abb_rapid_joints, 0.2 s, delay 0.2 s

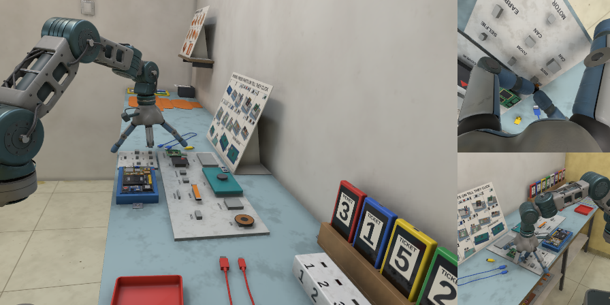R joints 35 -69 39 74 11 63 -45, 619 145 23, 10 -4 -99, 36 93 0, 6, tips 0 -12 128, 118 0 143, 0 13 128, -118 0 143. Torso joints 430. Camera 178 -834 389, 60 74 -31, 80 -60 11
MoveAbsJ [34.6,-68.6,38.9,74.4,11.3,63.0,-45.3], vmax, fine, tool0;
g_MoveTo 5.6;
Set_thumb [0.0,-12.1,127.8];
Set_index [118.3,0.0,143.1];
Set_middle [0.0,12.5,128.1];
Set_ring [-118.1,0.0,142.9];
Set_torso [429.9];

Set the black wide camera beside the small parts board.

MoveAbsJ [34.9,-68.8,39.0,74.8,11.0,62.3,-45.1], vmax, fine, tool0;
g_MoveTo 3.5;
Set_thumb [0.0,-10.7,126.6];
Set_index [118.6,0.0,142.7];
Set_middle [0.0,11.1,126.7];
Set_ring [-118.5,0.0,142.4];
